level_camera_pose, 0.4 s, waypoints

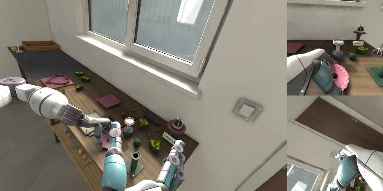R 42 229 197, 18 -8 98, 98 12 -17, 119, tips 21 -14 152, 30 130 154, 6 130 155. L -99 633 520, 46 84 -28, -51 0 -86, 74, tips 21 6 153, 21 -122 155, 8 -54 87. Base. Camera 658, 8 52 85, 99 -15 0
R510557299518492598598512483119t500500500i500500500m500500500 L475658380546584472449500414074t500500500i500500500m500500500 B500500500

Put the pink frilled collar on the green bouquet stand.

L475656379546584473450500414059t500496501i501505502m501500497
